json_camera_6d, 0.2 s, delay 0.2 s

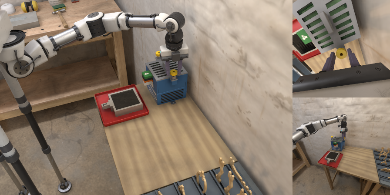R 118 -112 1169, 5 77 64, 99 -13 8, 39. Base. Camera 865, -6 -76 -65
{"arm": {"position": [0.118, -0.112, 1.169], "rotation": [-0.145, -0.629, 0.764, 0.988, -0.130, 0.080], "gripper": 0.039}, "base": [0.000, 0.000, 0.000]}

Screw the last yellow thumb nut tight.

{"arm": {"position": [0.118, -0.112, 1.169], "rotation": [-0.658, -0.458, 0.598, 0.752, -0.450, 0.482], "gripper": 0.022}, "base": [0.000, 0.000, 0.000]}
